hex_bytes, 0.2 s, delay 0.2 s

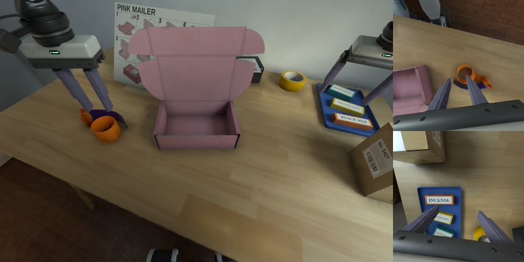R 471 320 420, 8 99 14, -88 1 47, 112. L -265 286 329, 0 100 0, -100 0 0, 44. Base. Head 0 50. Camera 423, 0 77 64, 100 0 0

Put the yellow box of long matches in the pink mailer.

6B66FD91D81B7DD895209800800800800800800A78800800800800800
